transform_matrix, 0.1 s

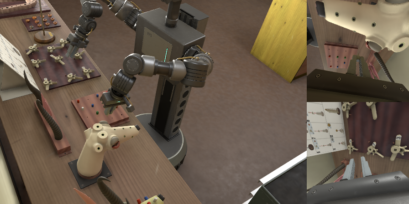R 479 -314 176, 50 -9 -86, -86 -1 -50, 20. L 604 201 235, 12 -27 -96, 97 -18 17, 10. Base. Camera 1165 901 1162, -56 -46 -68, -72 68 13
right matrix: -0.035 -0.864 0.502 0.479 -0.995 -0.014 -0.094 -0.314 0.088 -0.503 -0.860 0.176; gripper: 0.020
left matrix: 0.218 0.968 0.120 0.604 0.946 -0.180 -0.269 0.201 -0.238 0.172 -0.956 0.235; gripper: 0.010
base: 0.000 0.000 0.000

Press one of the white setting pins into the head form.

right matrix: -0.036 -0.864 0.502 0.479 -0.995 -0.014 -0.094 -0.314 0.088 -0.503 -0.860 0.176
left matrix: 0.232 0.957 0.175 0.610 0.945 -0.179 -0.272 0.252 -0.229 0.229 -0.946 0.264; gripper: 0.000
